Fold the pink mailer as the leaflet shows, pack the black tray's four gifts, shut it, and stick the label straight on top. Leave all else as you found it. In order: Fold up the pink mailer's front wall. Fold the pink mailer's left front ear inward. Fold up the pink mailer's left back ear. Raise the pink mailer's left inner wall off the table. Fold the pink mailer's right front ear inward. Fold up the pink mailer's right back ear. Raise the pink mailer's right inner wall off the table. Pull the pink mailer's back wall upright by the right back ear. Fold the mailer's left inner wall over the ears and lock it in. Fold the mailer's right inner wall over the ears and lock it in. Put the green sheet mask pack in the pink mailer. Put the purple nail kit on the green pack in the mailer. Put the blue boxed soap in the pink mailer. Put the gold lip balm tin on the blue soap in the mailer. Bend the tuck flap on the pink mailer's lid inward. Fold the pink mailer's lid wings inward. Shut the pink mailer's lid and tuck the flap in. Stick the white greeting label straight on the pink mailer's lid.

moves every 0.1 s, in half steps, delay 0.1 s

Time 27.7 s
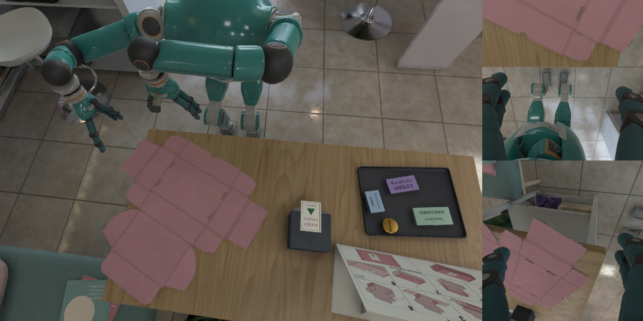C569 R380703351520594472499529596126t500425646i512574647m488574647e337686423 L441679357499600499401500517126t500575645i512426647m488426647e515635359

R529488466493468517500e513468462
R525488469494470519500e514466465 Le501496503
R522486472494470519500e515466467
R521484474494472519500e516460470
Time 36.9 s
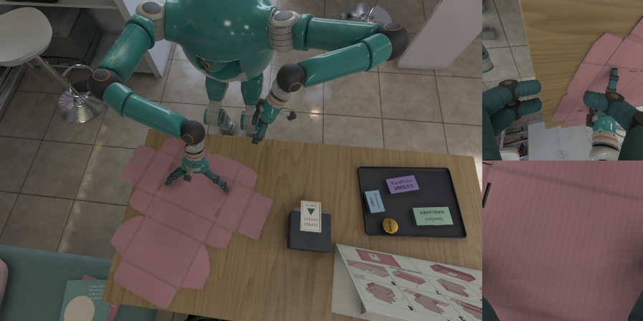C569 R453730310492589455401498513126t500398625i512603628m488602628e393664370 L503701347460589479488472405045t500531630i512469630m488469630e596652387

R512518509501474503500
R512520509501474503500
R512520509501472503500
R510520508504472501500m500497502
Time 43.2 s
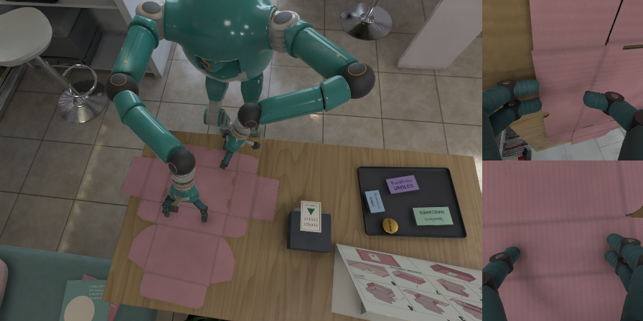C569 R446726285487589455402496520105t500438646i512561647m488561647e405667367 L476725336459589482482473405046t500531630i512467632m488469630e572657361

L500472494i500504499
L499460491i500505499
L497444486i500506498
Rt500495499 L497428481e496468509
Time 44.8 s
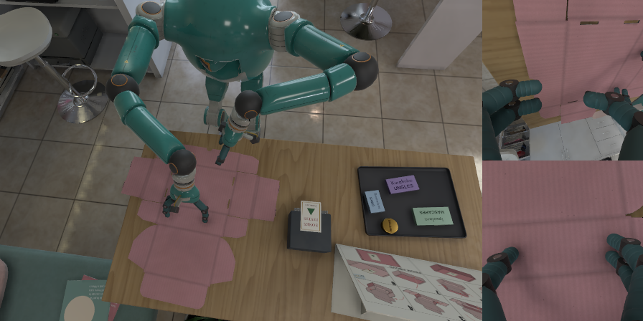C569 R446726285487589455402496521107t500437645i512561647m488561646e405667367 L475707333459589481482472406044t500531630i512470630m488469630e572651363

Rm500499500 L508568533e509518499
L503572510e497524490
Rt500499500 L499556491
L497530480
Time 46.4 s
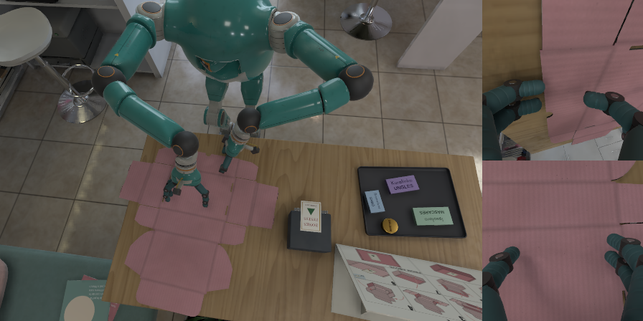C569 R446722298485589456402493520106t500438646i512561647m488561646e397660369 L475725332459589482482473406043t500531630i512474631m488469630e570658360

R500534506 Li500498501
R499530502 Li500497501
R499530502 Li500497500
Li500496500
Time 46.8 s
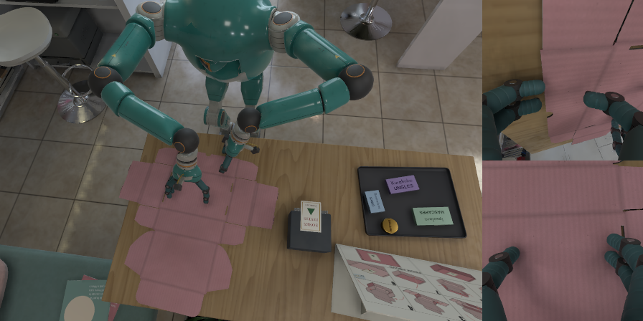C569 R446725301486588455402495520105t500438645i512561647m488561646e395662370 L475725332459589482482472406043t500531630i512473631m488469630e570658360

Li500496500
Li500495501
L502502501
R500522500 L503496519
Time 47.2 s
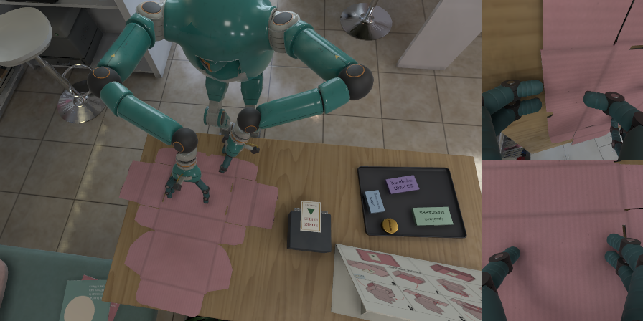C569 R446725301487588455402497520105t500438645i512561647m488561646e394662370 L475725332459589482482472406044t500531630i512471630m488469630e570658360

R501518503m500500501 L509490538i500496501
R502518512 L511488548i500498500
R504518523 L511490548i500501500
R505518532 L508492540
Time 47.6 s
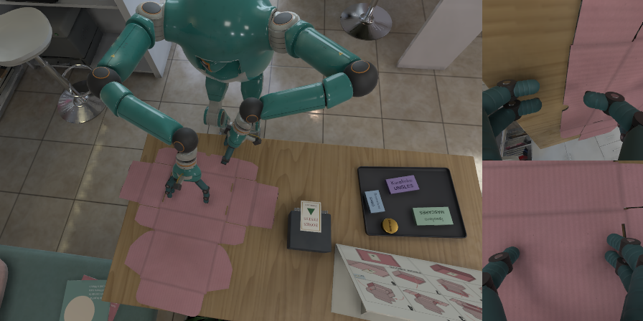C569 R446725302487588455402496521107t500437645i512561647m488561647e394662370 L477723341459589482482472406046t500531630i512468631m488469630e573656362

R503518531t500502501 L505496526
R503518531m500499500 L502500512
R503518531t500504501
R502518527m500499499 L500500500
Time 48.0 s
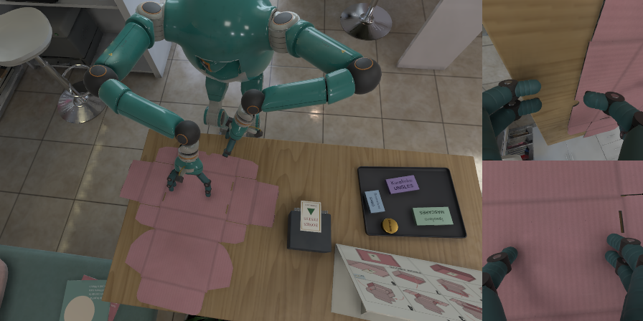C569 R447725307487588455402496521109t500435645i512561647m488561647e392661371 L478723346459589482482472406045t500531630i512469631m488469630e575656364

R502518518t500505501
R500518511t500506501
Rt500506501
R500518506t500506501
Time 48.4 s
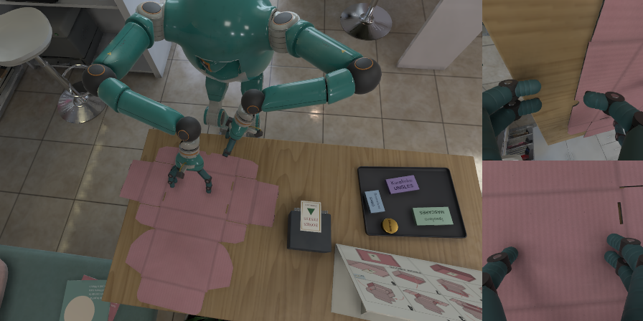C569 R448725310487588455402496521107t500436645i512561647m488560646e391661371 L478722346459589482482472406045t500531630i512469631m488469630e575656364

Rt500507501
R499514504m500500501
R498490488
R495466468t500507502
R497466436t500503501
R496488417t500497500
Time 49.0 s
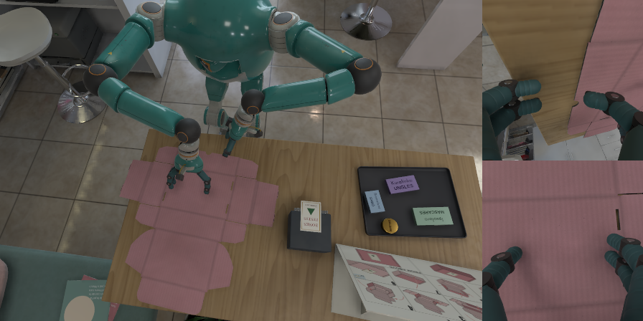C569 R447722307485589457402494520102t500442646i512561647m488561647e393659371 L478723346459589482482472406045t500531630i512469631m488469630e575656364

R496502408
R496502408500500500500t500496499
R496502428
R498506450 L499500497
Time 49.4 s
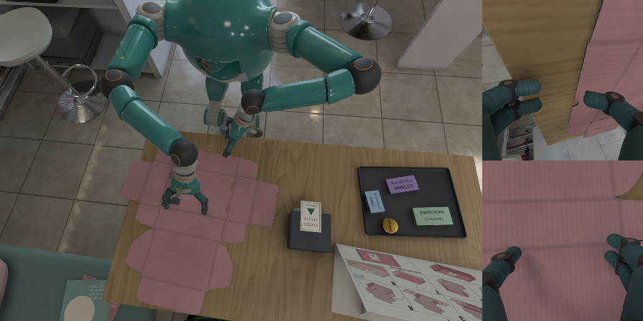C569 R446721288485589457402493520104t500439646i512561647m488561647e405663368 L478722346459589482482472406045t500531630i512469631m488469630e575656364

R498518473 L497502481e493494497
R499532491 L492504465500502500500
R499534497 L492504456
R500530500 L493506458
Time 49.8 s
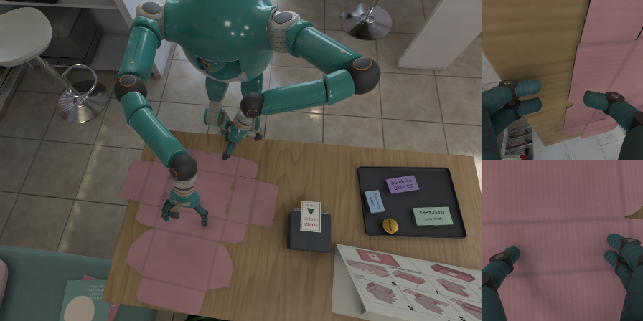C569 R446725281485589457402493520105t500438645i512561647m488561647e412668366 L477723342458589482481472406045t500531630i512469631m488469630e574655363

R497530501 L495512474
L498516488
R500526500 L501516496
Rt500500501 L501512496
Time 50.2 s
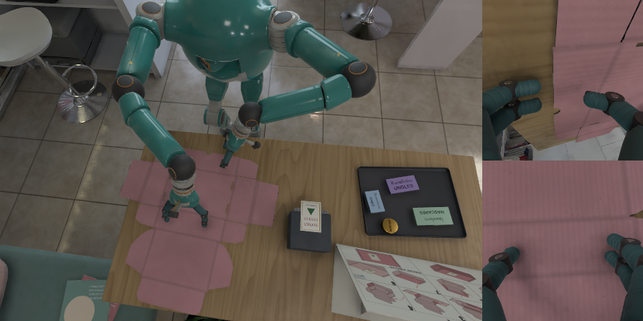C569 R446726281487588455402496520105t500438645i512561647m488561647e409668367 L476725336459589482481472406045t500531630i512469631m488469630e572657361

L501510496
Li500499501
hold
hold
Rt500500501 L499506487
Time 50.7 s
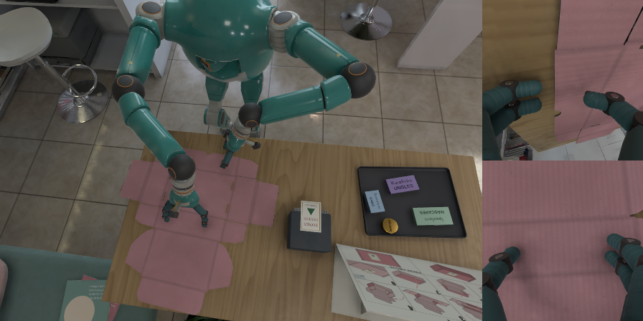C569 R446726281487588455402496520105t500438645i512561647m488561647e409668367 L476725337459589482481473406044t500531630i512471629m488469630e572657361

Rm500500499 L496506477i500498502
L496506473
L497506475
L498506484i500499502
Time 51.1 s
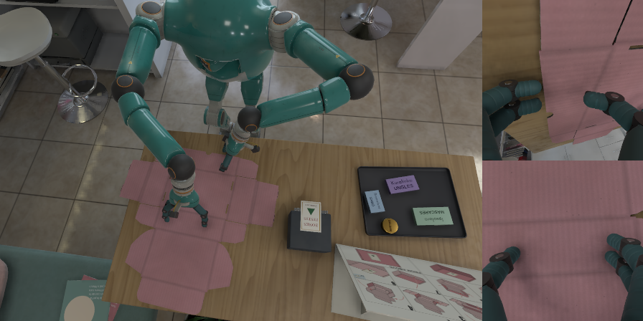C569 R446726281488588455402497520105t500438646i512561647m488561646e409668367 L475725333459589482481473406045t500531630i512470630m488469630e571658360

Rm500500501
hold
Li500500502
Rt500499500 Li500501502
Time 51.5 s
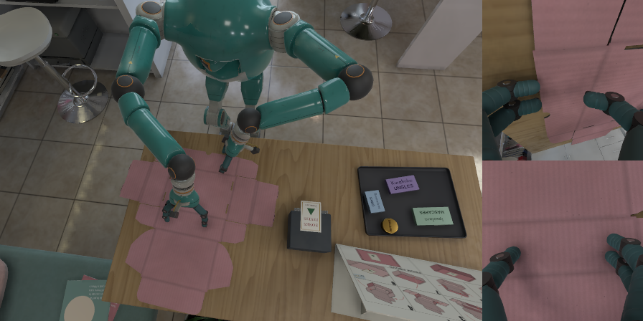C569 R446726281488588455402497520105t500439646i512561647m488561647e409668367 L475725332459589482481473406046t500531630i512468630m488469630e570658360

hold
Rt500498500
L499504491
L499500491i500502502
L499498491499502502500
L498496493i500504501
